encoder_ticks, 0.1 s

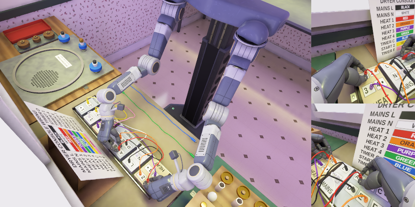R joints -16 53 13 37 29 -56 -6, 672 56 69, -16 57 -81, 97 25 -1, 3, tips 15 34 125, 18 59 126, 7 45 63, -10 43 56, -22 41 51. L joints 19 53 8 37 39 -73 -24, 673 262 72, -8 -56 -83, -99 10 3, 2, tips 13 -36 125, 17 -60 127, 7 -45 63, -10 -43 56, -22 -42 51. Torso joints 574. Base. Camera 883 437 920, -47 -41 -78, -71 70 7
1864,2646,2192,2473,2380,1407,1982,3,15,34,125,18,59,126,7,45,63,-10,43,56,-22,41,51,2259,2656,2137,2467,2489,1220,1775,2,13,-36,125,17,-60,127,7,-45,63,-10,-43,56,-22,-42,51,574,0,0,2048

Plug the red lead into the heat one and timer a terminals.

1862,2644,2190,2488,2376,1397,1992,8,15,29,125,17,64,126,7,44,66,-10,41,58,-22,40,53,2257,2657,2137,2476,2488,1215,1783,9,14,-29,125,16,-66,126,7,-44,66,-10,-42,58,-22,-41,53,574,0,0,2048
